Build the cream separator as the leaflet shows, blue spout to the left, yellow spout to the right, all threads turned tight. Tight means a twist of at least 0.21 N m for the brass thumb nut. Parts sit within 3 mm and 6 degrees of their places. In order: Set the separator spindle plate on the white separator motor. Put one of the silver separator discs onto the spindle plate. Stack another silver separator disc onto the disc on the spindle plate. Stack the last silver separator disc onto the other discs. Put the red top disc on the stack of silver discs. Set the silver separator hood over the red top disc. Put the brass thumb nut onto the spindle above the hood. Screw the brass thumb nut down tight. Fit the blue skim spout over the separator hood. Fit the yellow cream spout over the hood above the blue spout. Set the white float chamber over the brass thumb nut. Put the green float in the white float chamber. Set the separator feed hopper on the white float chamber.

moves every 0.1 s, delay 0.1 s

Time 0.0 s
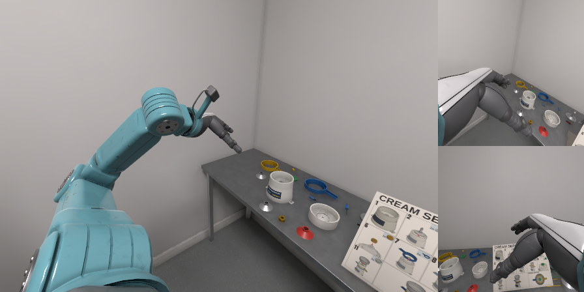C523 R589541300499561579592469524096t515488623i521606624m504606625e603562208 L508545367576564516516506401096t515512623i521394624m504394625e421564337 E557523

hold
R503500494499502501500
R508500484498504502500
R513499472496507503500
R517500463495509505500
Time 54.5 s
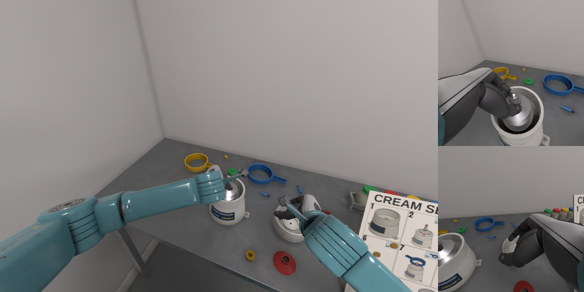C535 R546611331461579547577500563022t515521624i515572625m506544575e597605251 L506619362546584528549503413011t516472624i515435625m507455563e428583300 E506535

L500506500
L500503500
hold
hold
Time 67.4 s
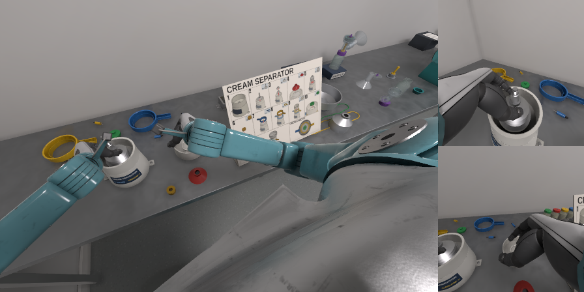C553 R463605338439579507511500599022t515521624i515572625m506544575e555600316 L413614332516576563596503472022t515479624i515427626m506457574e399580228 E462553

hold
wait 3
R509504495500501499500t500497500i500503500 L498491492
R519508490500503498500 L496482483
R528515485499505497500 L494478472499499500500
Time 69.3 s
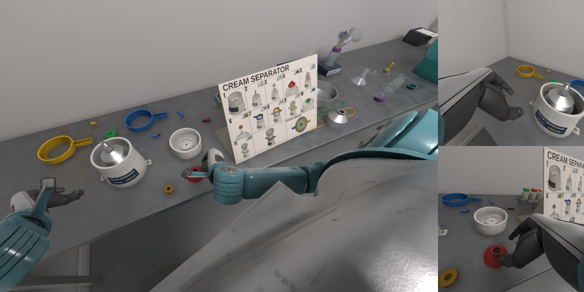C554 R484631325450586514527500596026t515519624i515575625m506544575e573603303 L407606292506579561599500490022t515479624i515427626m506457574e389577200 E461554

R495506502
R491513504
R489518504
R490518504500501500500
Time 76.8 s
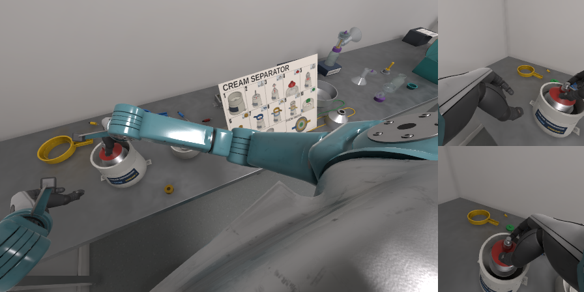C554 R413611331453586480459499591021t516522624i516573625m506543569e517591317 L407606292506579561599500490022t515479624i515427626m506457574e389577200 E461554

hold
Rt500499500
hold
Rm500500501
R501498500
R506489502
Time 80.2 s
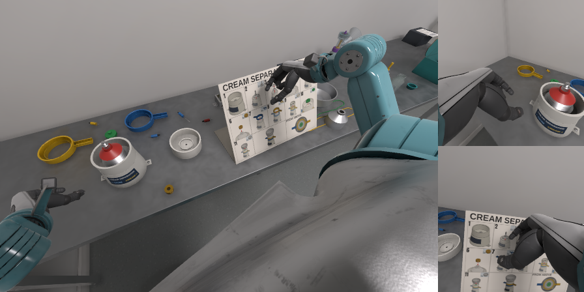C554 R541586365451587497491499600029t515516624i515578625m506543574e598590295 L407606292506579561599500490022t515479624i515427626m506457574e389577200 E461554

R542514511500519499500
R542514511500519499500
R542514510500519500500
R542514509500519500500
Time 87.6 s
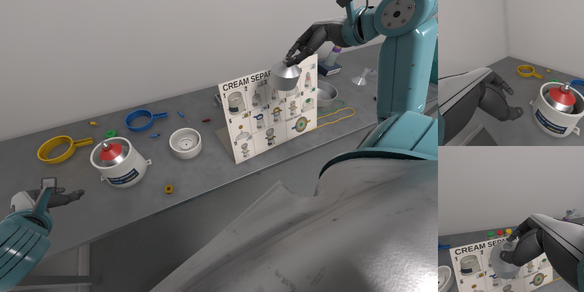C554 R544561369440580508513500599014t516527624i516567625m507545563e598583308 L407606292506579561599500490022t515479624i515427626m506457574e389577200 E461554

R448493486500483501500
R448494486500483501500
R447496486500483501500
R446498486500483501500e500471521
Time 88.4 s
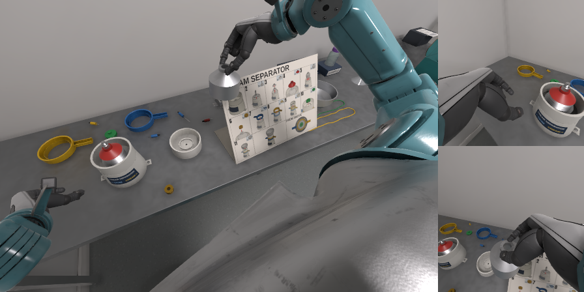C554 R502559355444580479467501594014t516527624i516567625m507545563e597562325 L407606292506579561599500490022t515479624i515427626m506457574e389577200 E461554

R471501494500494501500e492481514
R469502493500497502500e475510518
R466503492e461526521
R462504491
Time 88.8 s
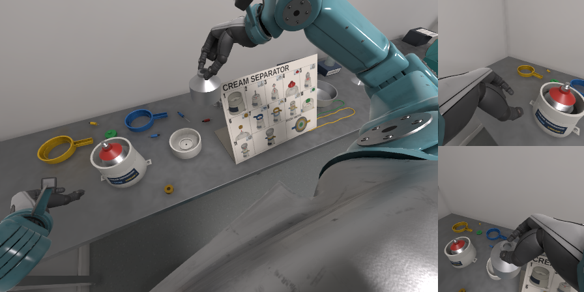C554 R488560351445579475459501591014t516527624i516567625m507545563e592555331 L407606292506579561599500490022t515479624i515427626m506457574e389577200 E461554

R455506488
R449508486
R447509486
R448511487
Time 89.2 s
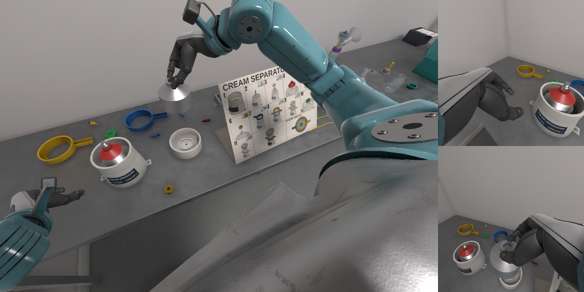C554 R469563346445579475459501591014t516527624i516567625m507545563e569566339 L407606292506579561599500490022t515479624i515427626m506457574e389577200 E461554

R449513487
R449514487t503516496
R449515487
R449516488
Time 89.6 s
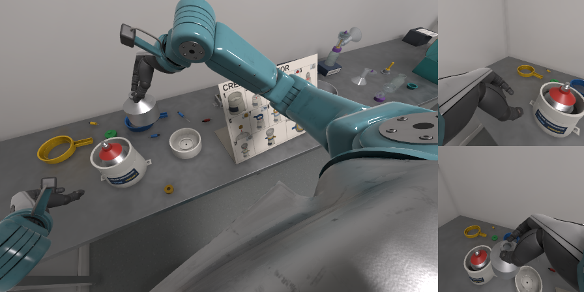C554 R446568340445580475459501591014t516527624i516567625m507545563e546571340 L407606292506579561599500490022t515479624i515427626m506457574e389577200 E461554

R450518488
R452519489
R454520490e466503487
R460520492
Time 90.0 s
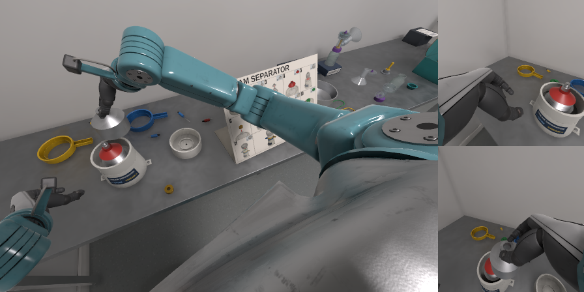C554 R425576334445580475459501591014t517527624i516567625m507545563e527575336 L407606292506579561599500490022t515479624i515427626m506457574e389577200 E461554

R470518494
R481514497
R492507500
hold
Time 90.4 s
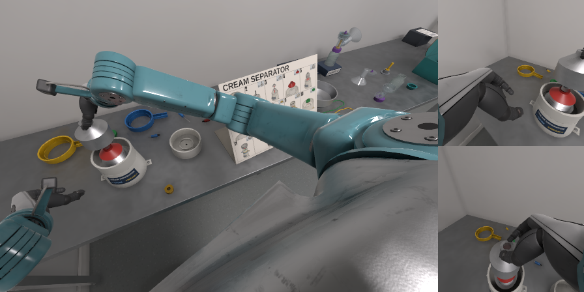C554 R413583331445580475459501591014t517526624i516567625m507545563e517576331 L407606293506579561599500490022t515479624i515427626m506457574e389577200 E461554

R500500500
R500500500
R500503500501499500500
R500511501502499501500
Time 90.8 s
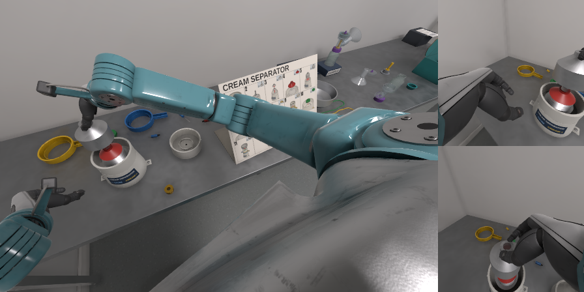C554 R413584331445579475459500591014t517526624i516567625m507545563e516576330 L407606293506579561599500490022t515479624i515427626m506457574e389577200 E461554

R500520501
R501525501
R501526501
R500528500
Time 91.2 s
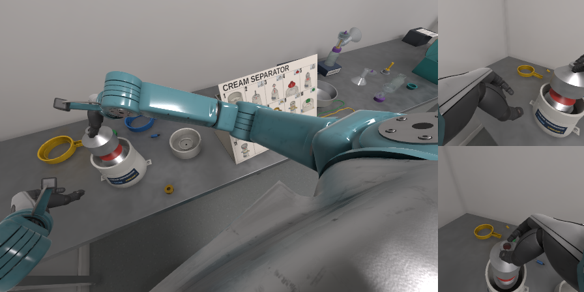C554 R413592332444579476459499591014t517526624i516567625m507545563e519580329 L407606292506579561599500490022t515479624i515427626m506457574e389577200 E461554

R500527500e506509496
R500524500
R501520500
R500516500
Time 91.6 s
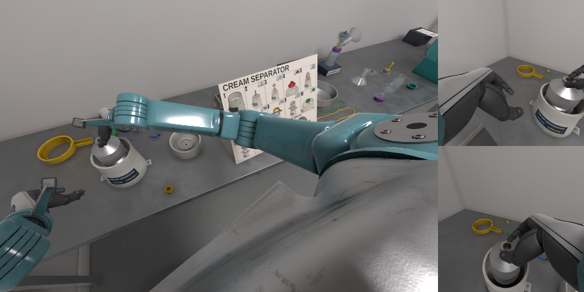C554 R413603332444579476459499591014t517526624i516567625m507545563e521584327 L407606292506579561599500490022t515479624i515427626m506457574e389577200 E461554

R500511500
R500506500
R500504500
R500502500
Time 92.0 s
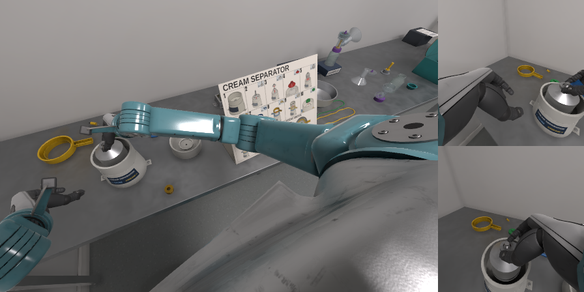C554 R413608332444579476459499591014t517526624i516567625m507545563e522586325 L407606292506579561599500490022t515479624i515427626m506457574e389577200 E461554

hold
hold
Rt501510498i501490497
Rt500502500i500498500
R500501500t500499500i500501500
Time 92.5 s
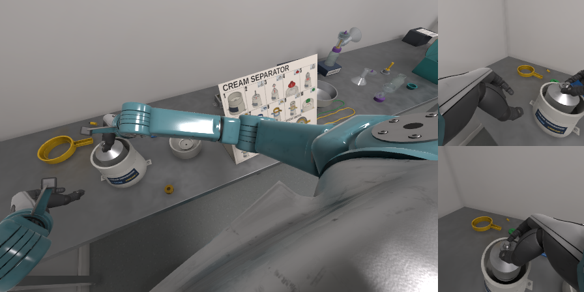C554 R413608332444579476459498591015t517526624i516567625m507545563e522586325 L407606293506579561599500490022t515479624i515427626m506457574e389577200 E461554

Rt500499500i500501500
Rt500498500i500502500
Rt500498500i500502500
Rt499495500i500506500m500499503
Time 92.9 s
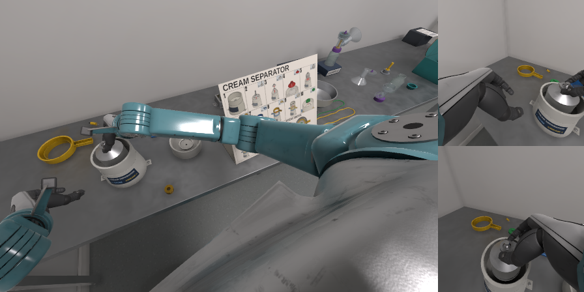C554 R413608332444579476459499591018t517524624i516569626m507545563e522587325 L407606292506579561599500490022t515479624i515427626m506457574e389577200 E461554

Rm500500506
Rm500500506
Rm500500506
Rt499499500m500499505
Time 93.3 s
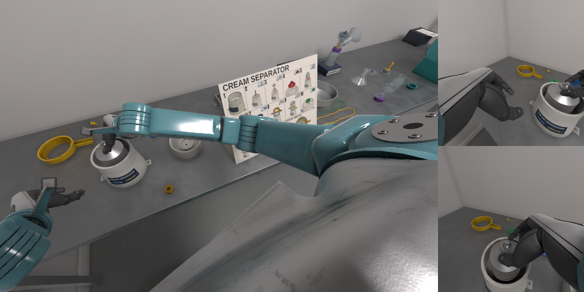C554 R413608332444579476459499591025t516519624i515575626m507544569e522587325 L407606292506579561599500490022t515479624i515427626m506457574e389577200 E461554

Rm500500504
hold
hold
E504501
E523500
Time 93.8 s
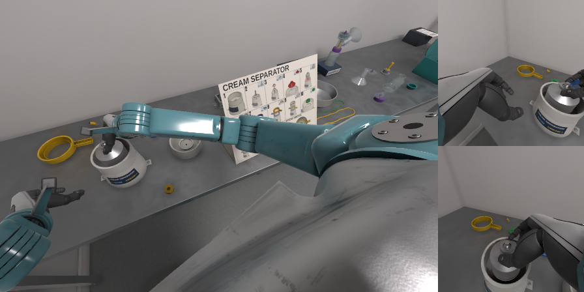C554 R413608332444579476459499591025t515519624i515575626m507544574e522587325 L407606293506579561599500490022t515479624i515427626m506457574e389577200 E461554

E554500
E587499
E615499
E631499
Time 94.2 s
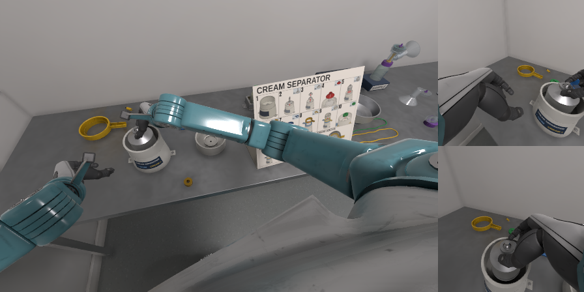C554 R441608351440579491483499599025t515519624i515575626m507544574e545587317 L425606314522579558594500465022t515479624i515427626m506457574e384577229 E476554

E635499
E626499
E603499
E570499
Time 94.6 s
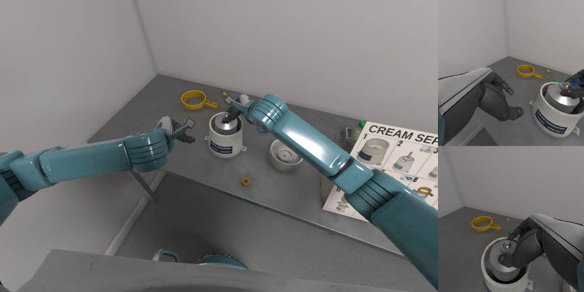C553 R514608365445579525540499592025t515519624i515575626m507544574e583587279 L481606343550579536559500419022t515479624i515427626m506457574e401577294 E509553

hold
hold
hold
hold
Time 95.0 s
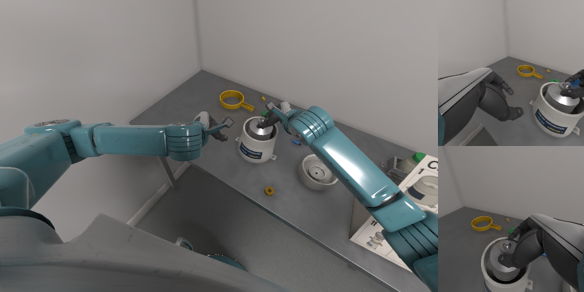C553 R537608360450579535556499583025t515519624i515575626m507544574e589587264 L501606345555579527544500410022t515479624i515427626m506457574e413577311 E519553

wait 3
Lt500501500i500499500
Lt500508501i501490501m499499509
Lt500520501i502480501m498486534
Lt500526500i505475500m497457548
Lt500525498i504479498m499443538
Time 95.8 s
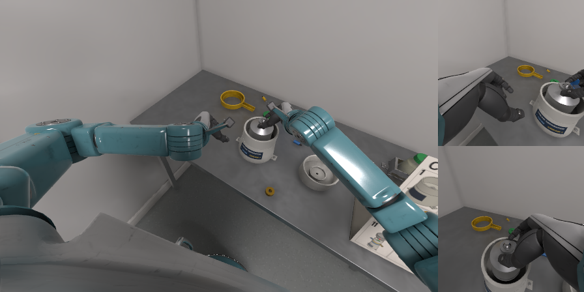C553 R538608360450579535556499583025t515519624i515575626m507544574e590587264 L501606345556579527544500410035t515487626i516417627m506456588e413577311 E520553

Li506487497m502457516
Lm503476501
Lt500503499i503497499m502489499
hold
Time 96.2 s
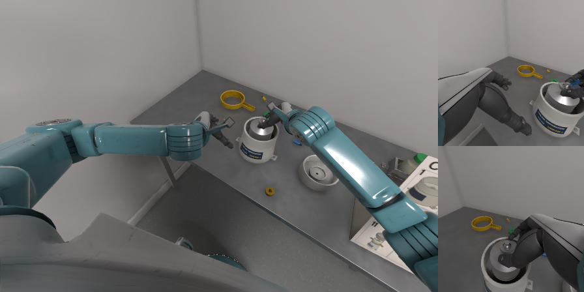C553 R538608360450579535556499583025t515519624i515575626m507544574e590587264 L501606345556579527544500410096t515511623i522398625m506400626e413577311 E520553

hold
hold
hold
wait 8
R506490496 L506501496499507502500t500492501i500503500m500504500
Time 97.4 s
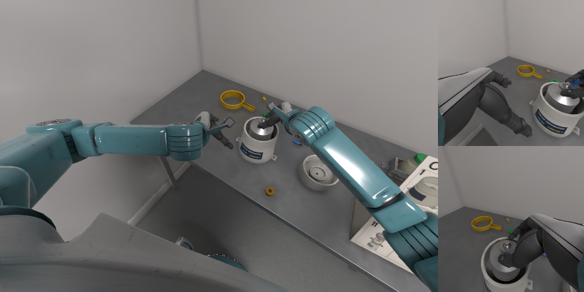C553 R538608360450579535556499583025t515519624i515575626m507544574e590587264 L501606345556579527544500410096t515512623i523396625m506394625e413577311 E520553

R513480490 L513503491498514505500t500486501i500508500m500510500
R520475481500503500500 L516503489498516506500t500484501i500510500m500513500
R525475473500508500500e523496485 L517503489498517506500t500486500i501508499m500513500
R527480465500513500500e522500481 L516504489499517507500t500487500i501509499m500512500
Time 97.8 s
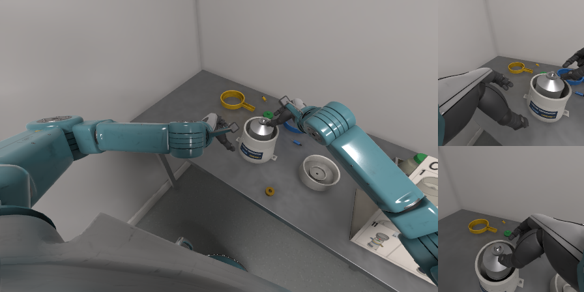C553 R544600354451579537559498581025t515519624i515575626m507544574e594585261 L506607341554583514526500403076t515497624i523407626m506405625e414576312 E520553

R527487460499516500500e518505477 L516504490499517507500t500486500i500511500m500512500
R528492458499518501500e515507476 L516505489499518506500t500493500i500512500m500512500
R528494458500518501500e513506476 L516505489500518506500t500496500i500511500m500506500
R526496459500517501500e512505476 L516506489501517506500t500498500i500505500m500505500
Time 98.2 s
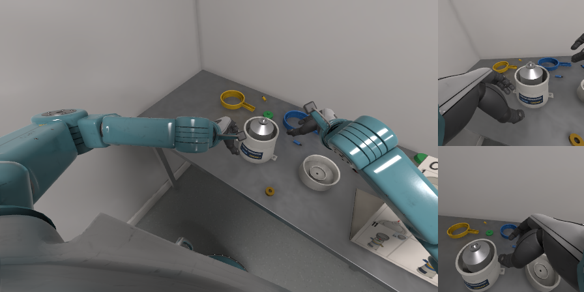C553 R557594338461579547576499565025t515519624i515575626m507544574e603586252 L513609335547588500499500400049t515484624i524420625m506420625e417573315 E520553

R524498462499516501500 L517505490501517506500t500501500i499500500m500501500
R520499470499513500500 L516506489501517506500t500496500i500501500m500503500
R515500478499510500500 L516507489501517506500t500501500i500501500m500499500e513494507
R508501488499506500500 L516507489502517506500t500496500i500503500m500502500e514493507
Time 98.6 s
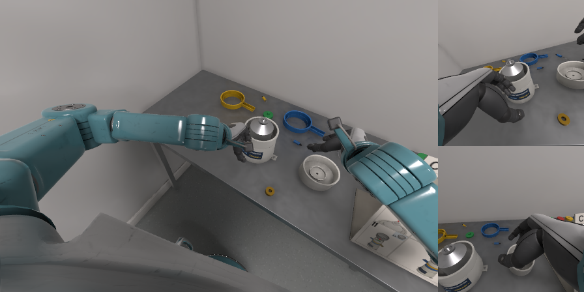C553 R567593324471579554588500548025t515519624i515575626m507544574e607588243 L520612330537592490474500403044t515482624i524423625m506423625e421572317 E520553

L516507490502517506500t500499500i500501500
L516508489503517506500t500496500i500502500
L516508489503517506500t500501500i501500500
L516508489503517505500t500501500
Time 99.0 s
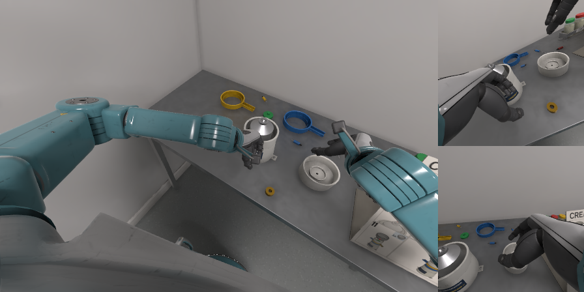C553 R568593322473579555590500544025t515519624i515575626m507544574e608589241 L527616326525596486450500413040t515480624i524425625m506425625e428570320 E520553

L515509489504517505500i500499500
L515509488505517505500
L515509488504517504500
L515509489504517504500e517495504
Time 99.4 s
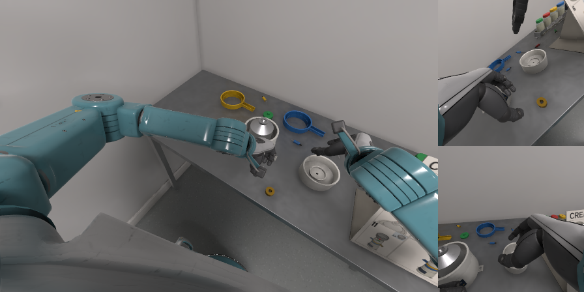C553 R568593322473579555590500544025t515519624i515575626m507544574e608589241 L533620321514598486430500429042t515482624i524424625m506425625e435569322 E520553

L515510489505517504500e518494504
L514511489506517503500
L513512489506517503500
L512514490506517503500
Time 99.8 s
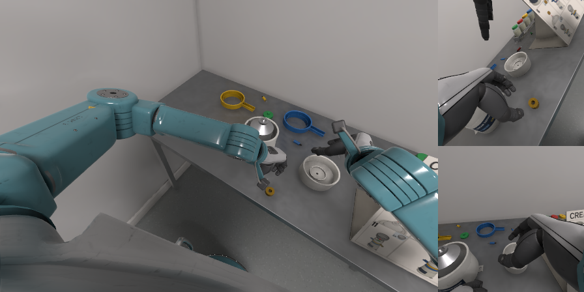C553 R568593322473579555590500544025t515519624i515575626m507544574e608589241 L539624316505600492414500449042t515482624i524424625m506425625e443567323 E520553

L511515492505516502500
L508517493504514502500
L505517495504510501500
L502511498502505500500
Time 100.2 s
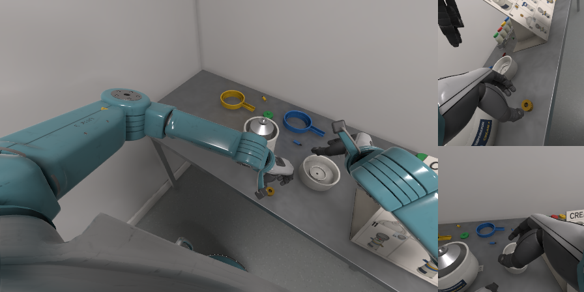C553 R568593322473579555590500545025t515519624i515575626m507544574e608589241 L543631313500600499405500470042t515482624i524424625m506425625e449568323 E520553

hold
hold
L500500500500500500500
L500502499
L500512499
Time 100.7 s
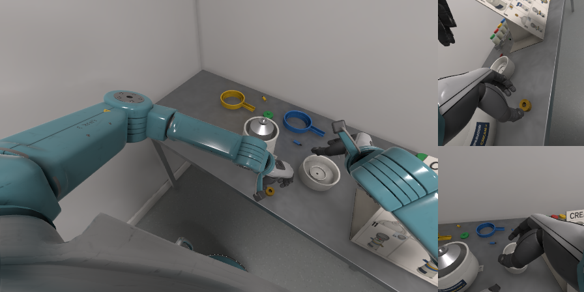C553 R568593322473579555590500545025t515519624i515575626m507544574e608589241 L543633313500600500404500472042t515482624i524424625m506425625e450569322 E520553

L501522499500500501500
L501524500e505509495
L500521500
L500516500
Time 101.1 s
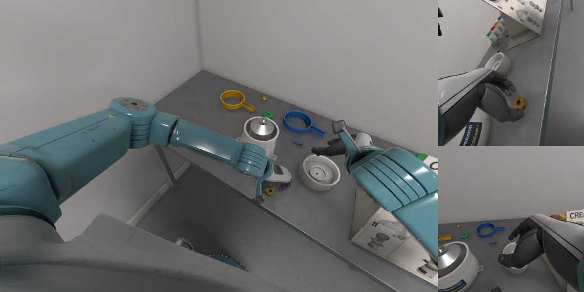C553 R568593322473579555590500545025t515519624i515575626m507544574e608589241 L543641313499600500404499472042t515482624i524424625m506425625e451572321 E520553

L500511500
hold
hold
Lt500497500i500503500m500502500
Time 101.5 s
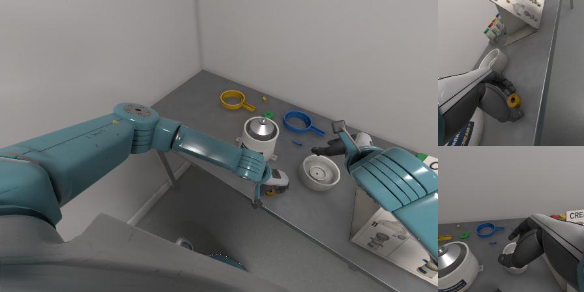C553 R568593322473579555590500545025t515519624i515575626m507544574e608589241 L544645313500600500404500473042t515482624i524425625m506425625e452575319 E520553

Lt500495500i500505500m500505500
hold
Lt500496500i500505500m500505500
Lt500496500i500505500m500504500
Lt500496500i500505500m500505500
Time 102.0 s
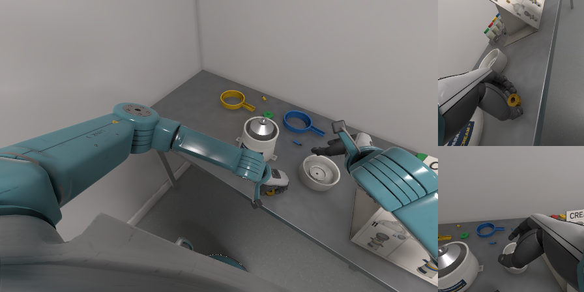C553 R568593322473579555590500545025t515519624i515575626m507544574e608589241 L544645313500600500404500472031t515477624i524430625m506431625e452575319 E520553

Lt500496500i500505500m500505500
Lt500496500i500505500m500505500
Lt500500499i500505500m500499500
Lt500499500i500501500m500501500
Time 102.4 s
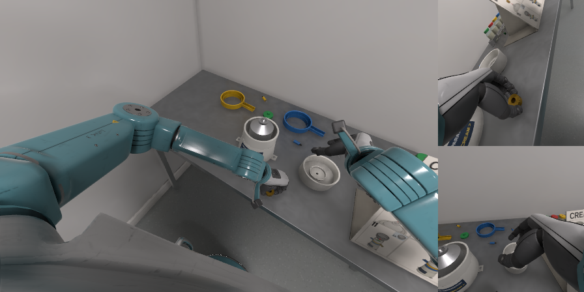C553 R568593322473579555590500545025t515519624i515575626m507544574e608589241 L544645313500600500404500472024t515474625i524435626m506435626e452575319 E520553

Lt500494499i499502499m500503499
Lt501488498i499504499m500505499
Lt501486497i499506498m500506498
hold
